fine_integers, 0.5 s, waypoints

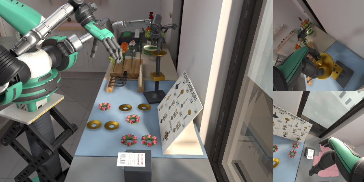R 452 -40 469, -1 0 -100, 100 0 -1, 96, tips 15 -12 123, 21 106 124, 4 106 125, -13 107 122, -28 104 102. L 526 528 341, 0 4 -100, 18 -98 -4, 38, tips 15 -21 124, 24 -73 126, 6 -73 125, -10 -40 66, -22 -39 60. Base. Camera 835 -762 743, -30 84 -46, 94 34 1
45201,-4014,46930,-22182,-22189,95,9600,1494,-1204,12306,2111,10565,12424,394,10633,12532,-1255,10668,12163,-2815,10436,10223,52556,52804,34149,-30932,-2839,-25,3772,1515,-2068,12428,2394,-7341,12561,607,-7338,12528,-981,-3993,6612,-2150,-3935,5953,0,0,0

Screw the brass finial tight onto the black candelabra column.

45119,-4074,47005,-22213,-22210,0,9600,1492,-1200,12307,2113,10562,12425,393,10631,12533,-1256,10666,12164,-2816,10434,10224,52617,52808,34159,-30958,-2561,-40,2703,1515,-2567,12428,2394,-6741,12561,607,-6838,12528,-990,-4091,6522,-2095,-3975,5824,-2,18,8
